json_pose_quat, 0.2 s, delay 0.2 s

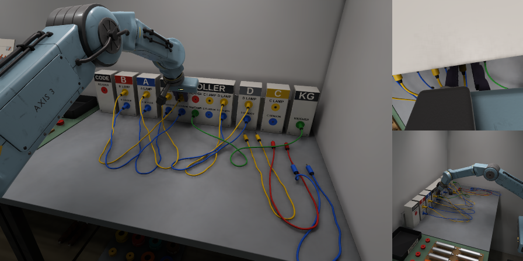R 838 -37 927, 49 0 -87, 1 -100 0, 21. Base. Camera 38 -300 1238, 86 21 -47, 25 -97 1
{"arm": {"position": [0.838, -0.037, 0.927], "rotation": [0.001, -0.968, -0.003, -0.253], "gripper": 0.021}, "base": [0.000, 0.000, 0.000]}

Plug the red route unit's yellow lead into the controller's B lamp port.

{"arm": {"position": [0.826, -0.041, 0.945]}}
